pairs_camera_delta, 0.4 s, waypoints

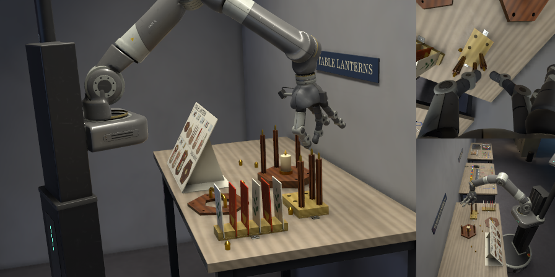R 315 1 1618, 15 94 31, 72 -32 62, 17, tips 0 -22 176, 30 125 157, 0 19 178, -30 122 159. Base. Camera 614, -6 -97 -23

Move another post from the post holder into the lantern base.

position x=+3 y=+29 z=+7 rotation rx=+0.1 ry=+0.8 rz=+0.2 grip=+1 thumb thumb_x=+0 thumb_y=+0 thumb_z=+0 index index_x=+0 index_y=+0 index_z=+0 middle middle_x=+0 middle_y=+0 middle_z=+0 ring ring_x=+0 ring_y=+3 ring_z=-3 | base forward=+0 left=+0 turn_left=+0.0
